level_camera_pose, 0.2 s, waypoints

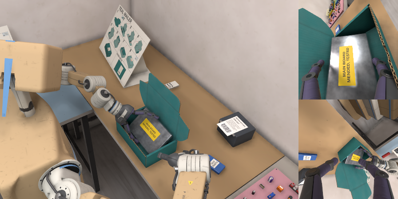R 102 852 595, -20 77 61, -92 -37 16, 52, tips 0 -35 146, 0 34 147. L 12 947 821, 80 56 -21, -59 70 -39, 125, tips 0 71 146, 0 -71 147. Base. Camera 1019, 2 68 73, 100 -3 0
R526713399480577561408463516052t500500500i500500500 L503737455580556479441570461125t500500500i500500500 B500500500

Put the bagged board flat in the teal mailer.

L503731455580556479441571461102t500491503i500515504
